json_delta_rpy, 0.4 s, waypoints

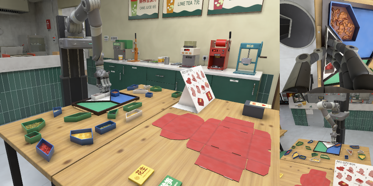R 317 127 53, 15 6 -99, 93 33 17, 0, tips 0 -11 175, 30 10 178, 0 9 178, -30 9 178. Base. Camera 1636 -419 448, -79 54 -28, 56 83 2

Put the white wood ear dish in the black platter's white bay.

{"arm": {"position": {"x": -0.7, "y": -0.8, "z": -3.2}, "rotation": {"roll": -0.6, "pitch": 0.3, "yaw": 0.0}, "thumb": {"thumb_x": 0.0, "thumb_y": 11.8, "thumb_z": -5.4}, "index": {"index_x": 0.0, "index_y": -6.9, "index_z": -2.7}, "middle": {"middle_x": 0.0, "middle_y": -7.4, "middle_z": -2.9}, "ring": {"ring_x": 0.0, "ring_y": -6.5, "ring_z": -2.3}}}
